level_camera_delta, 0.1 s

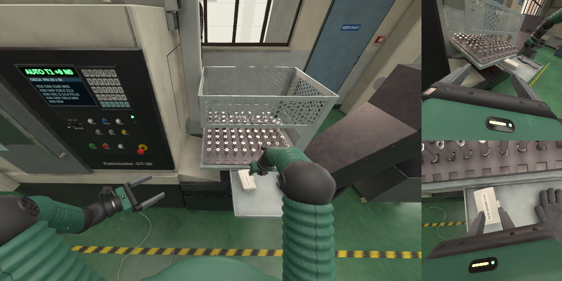R 256 694 479, -4 95 31, 99 0 14, 37. L -257 594 337, 70 28 65, 67 2 -74, 110. Base. Head 0 42. Camera 826, 0 67 74, 100 0 0

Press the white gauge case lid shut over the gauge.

R496477460499500501533 L500500500 B500500500
